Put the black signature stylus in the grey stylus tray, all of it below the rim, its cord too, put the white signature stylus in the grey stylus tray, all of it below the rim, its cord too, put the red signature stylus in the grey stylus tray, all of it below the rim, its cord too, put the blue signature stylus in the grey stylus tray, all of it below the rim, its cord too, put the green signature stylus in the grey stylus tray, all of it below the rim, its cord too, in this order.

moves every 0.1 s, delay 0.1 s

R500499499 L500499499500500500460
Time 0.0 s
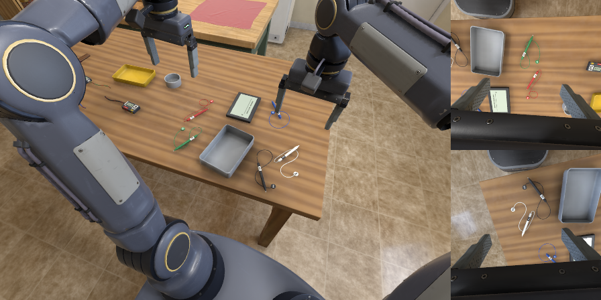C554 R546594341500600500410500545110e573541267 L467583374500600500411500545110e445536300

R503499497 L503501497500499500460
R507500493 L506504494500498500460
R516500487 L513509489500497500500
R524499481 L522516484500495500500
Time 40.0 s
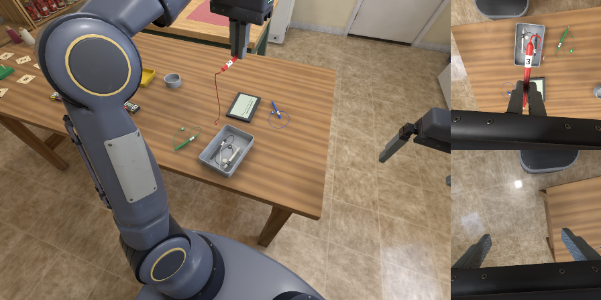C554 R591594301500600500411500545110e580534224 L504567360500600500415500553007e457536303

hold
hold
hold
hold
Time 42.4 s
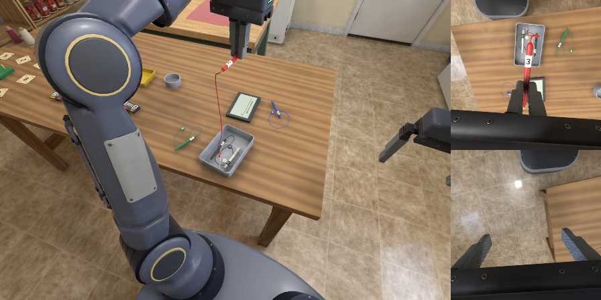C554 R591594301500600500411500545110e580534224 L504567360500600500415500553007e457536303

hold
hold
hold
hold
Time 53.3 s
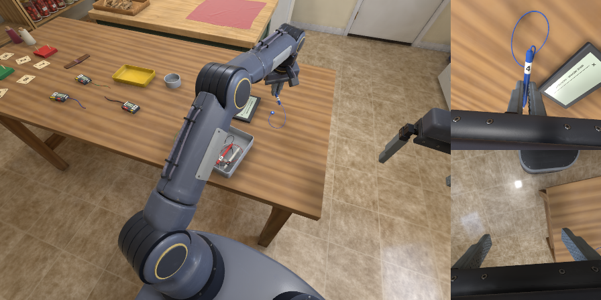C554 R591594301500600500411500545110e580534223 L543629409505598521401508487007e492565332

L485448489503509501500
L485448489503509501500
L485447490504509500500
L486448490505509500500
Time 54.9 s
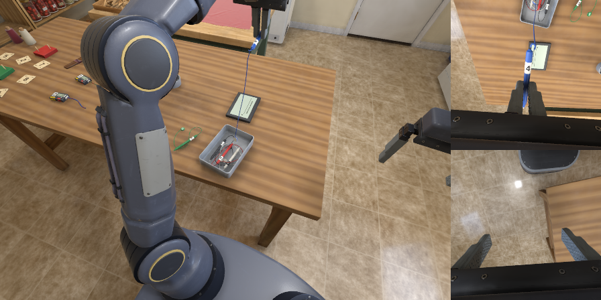C554 R591594301500600500411500545110e580534224 L515566375509598519410500543007e462536305

L477502466495507502500
L480501471497505501500
L484500477499503501500
L488499483500502501500
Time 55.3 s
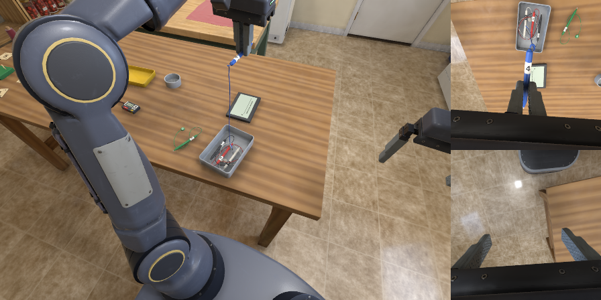C554 R591594301500600500411500545110e580534224 L505567361508599512414500552007e451534297

L491500488
L494500493
hold
L499499498
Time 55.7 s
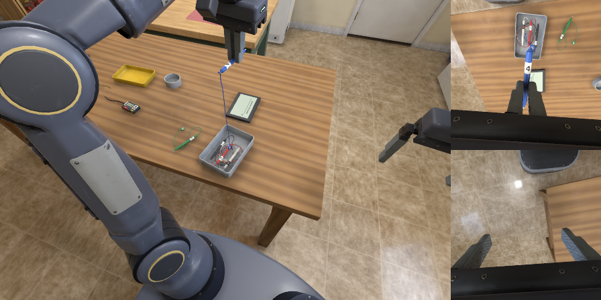C554 R591594301500600500411500545110e580534224 L502567357507599512415500553007e448534294

hold
hold
hold
hold
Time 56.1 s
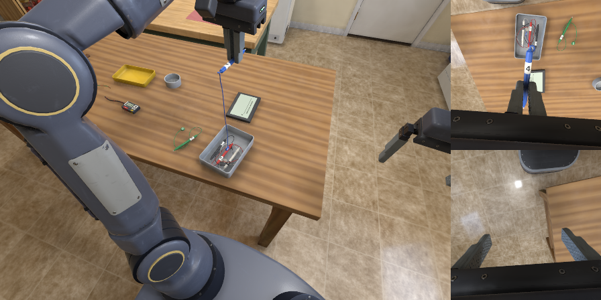C554 R591594301500600500411500545110e580534224 L502567357507599512415500553007e448534294

hold
hold
hold
hold
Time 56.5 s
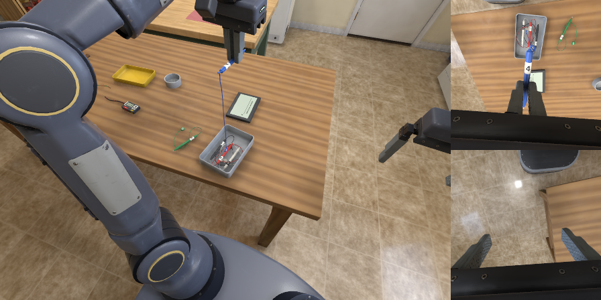C554 R591594301500600500411500545110e580534224 L502567357507599512415500553007e448534294

hold
hold
hold
hold
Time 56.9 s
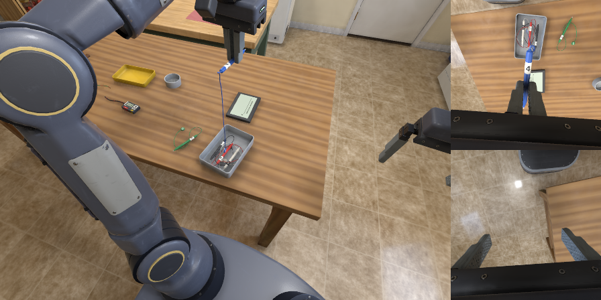C554 R591594301500600500411500545110e580534224 L502567357507599512415500553007e448534294

hold
hold
hold
hold
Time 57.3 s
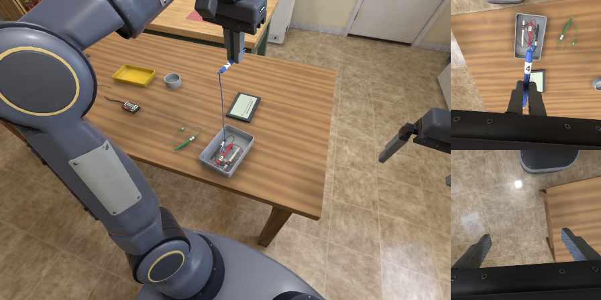C554 R591594301500600500411500545110e580534224 L502567357507599512415500553007e448534294

hold
hold
hold
hold
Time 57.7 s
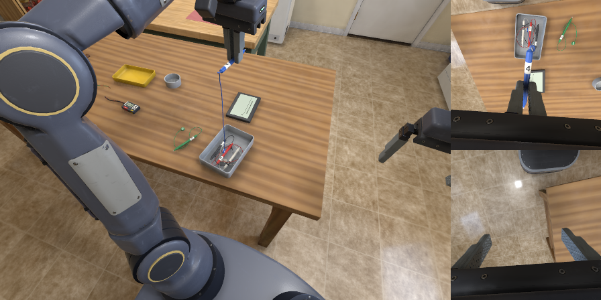C554 R591594301500600500411500545110e580534224 L502567357507599512415500553007e448534294

L500508499
L500518500
L502527502
L506534506
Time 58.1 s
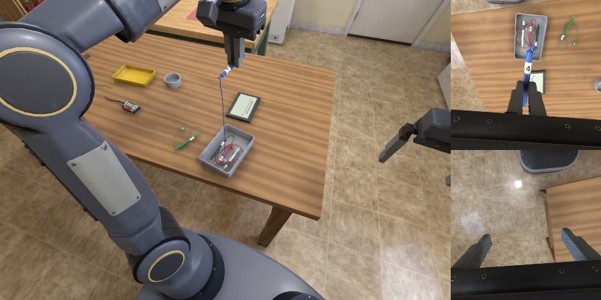C554 R591594301500600500411500545110e580534224 L502573357507599512415500553007e447534294

L514534515
L522533524
L525531530
L524529531
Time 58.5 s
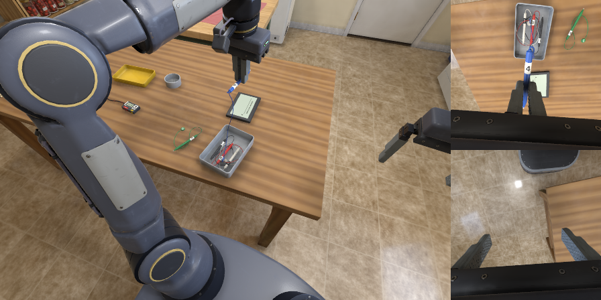C554 R591594301500600500411500545110e580534224 L510588366507599512415500553007e455535302

L521531529
L517535525
L506540515
L494544506
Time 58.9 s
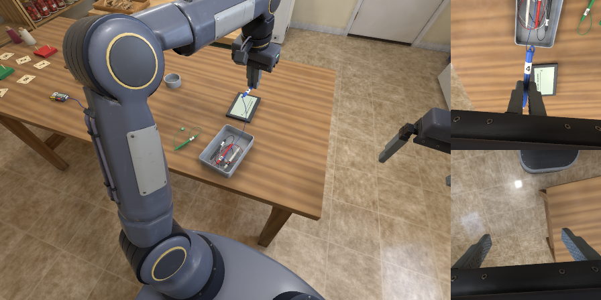C554 R591594301500600500411500545110e580534224 L518604377507599512415500553007e464539311

L484544498
L479543493
L475537485
L474532476
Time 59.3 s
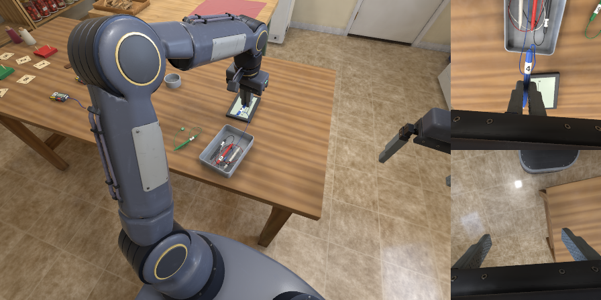C554 R591594301500600500411500545110e580534224 L511623376507599512415500553007e459539310

L476529467
L481527463
L485526464
L490524467
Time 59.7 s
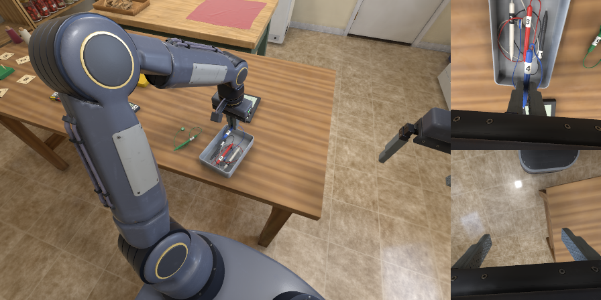C554 R591594301500600500411500545110e580534224 L501636362507599513415500553007e453536304

L495522474
L498521480
L499521488
L500518496
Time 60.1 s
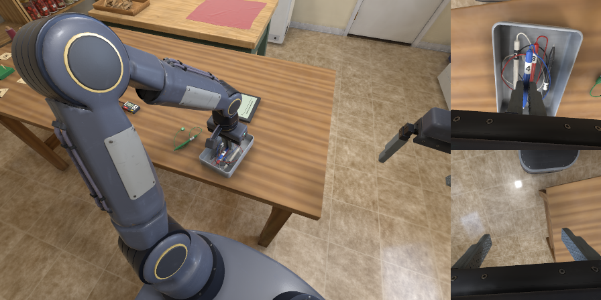C554 R591594301500600500411500545110e580534224 L500647352507599512415500553007e454536304

L500513499
L500507500
L500503500500500499500
hold
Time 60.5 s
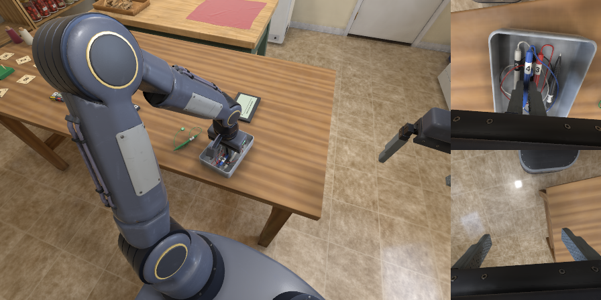C554 R591594301500600500411500545110e580534224 L500652352507599512415500553007e456537307

hold
hold
hold
hold
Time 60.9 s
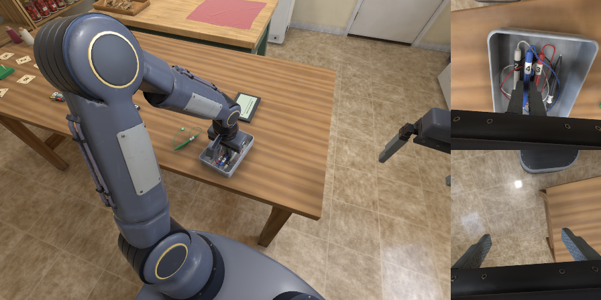C554 R591594301500600500411500545110e580534224 L500652352508599512415500553007e456537307

hold
hold
hold
hold
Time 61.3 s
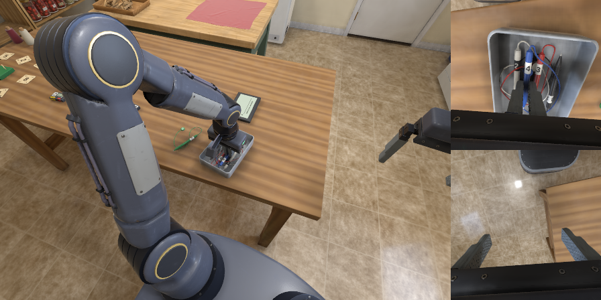C554 R591594301500600500411500545110e580534224 L500652352508599512415500553007e456537307

hold
hold
hold
hold
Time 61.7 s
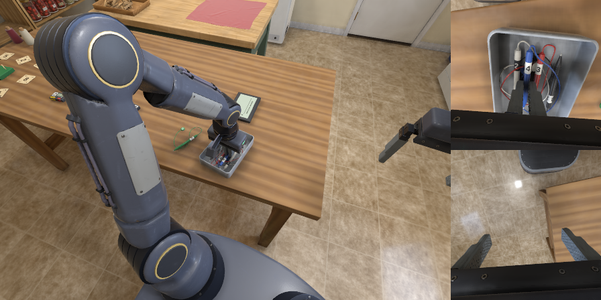C554 R591594301500600500411500545110e580534224 L500652352508599512415500553007e456537307

hold
hold
hold
hold
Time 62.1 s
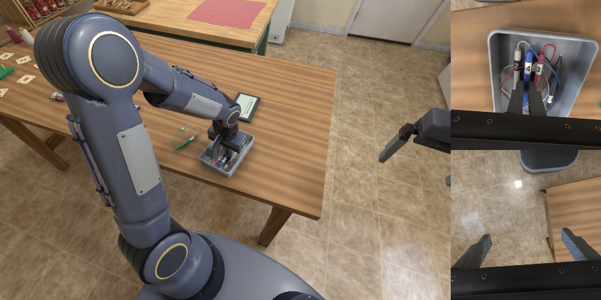C554 R591594301500600500411500545110e580534224 L500652352508599512415500553007e456537307

L500499499500500500510
hold
hold
L499500499
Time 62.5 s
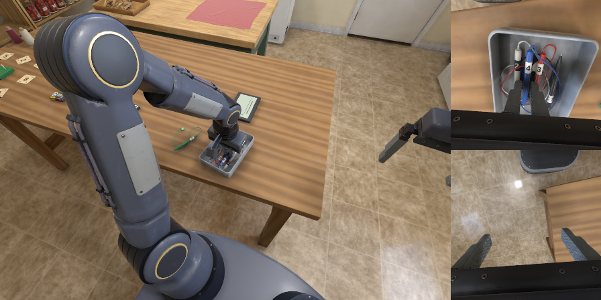C554 R591594301500600500411500545110e580534224 L500652352508599512415500553017e456537307

hold
hold
hold
L500498499
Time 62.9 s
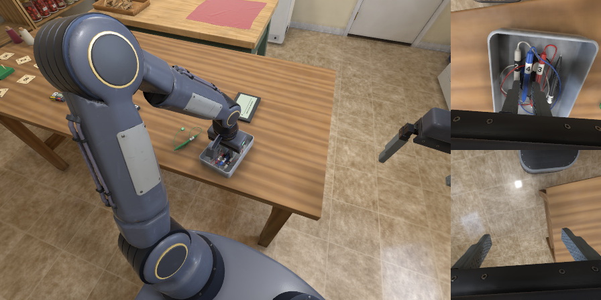C554 R591594301500600500411500545110e580534224 L500652352508599512415500553017e456537307

L500494499
L499487500
L497476501500501500500
L493467501
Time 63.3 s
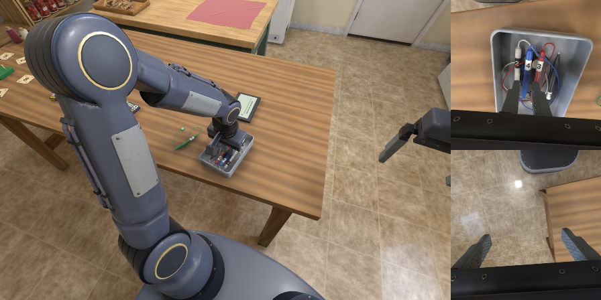C554 R591594301500600500411500545110e580534224 L499646352508599512415500553017e453536304

L484468503499503501500
L474474506498505502500
L461485510497507503500
L452494513497508504500
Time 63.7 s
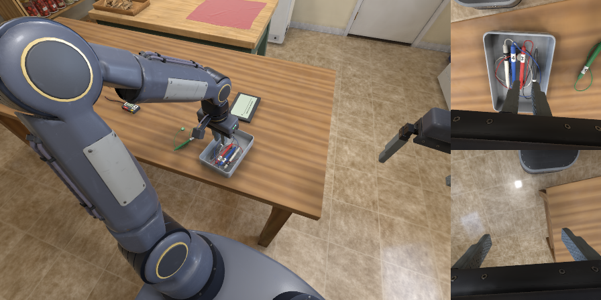C554 R591594301500600500411500545110e580534224 L488635355506599509419500559017e445535297

L446498515496509504500
L445500515496510504500
L451500513496509503500
L462500509497507502500
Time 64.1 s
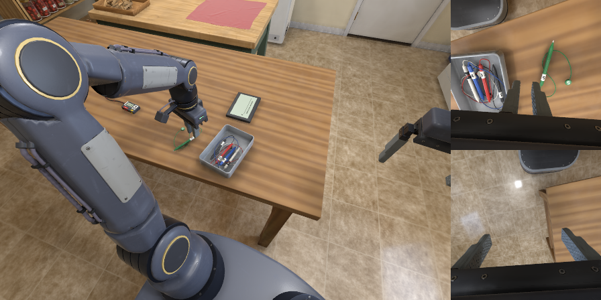C554 R591594301500600500411500545110e580534224 L466635362502600502428500570017e442536297

L474499506498505502500
L485499504
L493500502500501501500
hold
